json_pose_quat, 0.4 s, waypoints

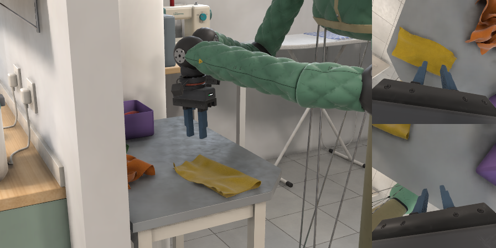R 536 -140 107, 16 22 -96, 82 -57 0, 30. L 637 162 123, -4 6 -100, 54 -84 -7, 33. Base. Camera 1019 1442 560, -25 -92 -30, -96 27 -2
{"right": {"position": [0.536, -0.140, 0.107], "rotation": [0.063, -0.878, -0.459, -0.123], "gripper": 0.030}, "left": {"position": [0.637, 0.162, 0.123], "rotation": [0.034, -0.958, -0.284, 0.013], "gripper": 0.033}, "base": [0.000, 0.000, 0.000]}

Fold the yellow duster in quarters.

{"right": {"position": [0.535, -0.141, 0.107]}, "left": {"position": [0.634, 0.081, 0.046], "rotation": [0.026, -0.981, -0.193, 0.006]}}
